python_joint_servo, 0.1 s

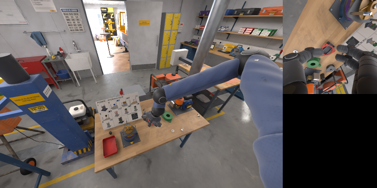R joints 99 30 -119 130 -62 -29 126, 610 -72 198, 32 10 -94, 48 84 25, 34, tips 0 -29 159, 15 28 161, -15 27 160. Torso joints 875. Base. Camera 143 -4 882, 77 1 -63, 2 -100 0
arm.servo_j([1.724, 0.524, -2.082, 2.271, -1.075, -0.509, 2.196])
arm.gripper.move(0.034)
arm.move_thumb(0.000, -0.029, 0.159)
arm.move_index(0.015, 0.028, 0.161)
arm.move_middle(-0.015, 0.027, 0.160)
torso.move(0.875)
base.move(0.000, 0.000, 0.000)

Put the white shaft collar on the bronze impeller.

arm.servo_j([1.709, 0.619, -2.133, 2.270, -1.043, -0.577, 2.085])
arm.move_index(0.015, 0.027, 0.160)
torso.move(0.873)
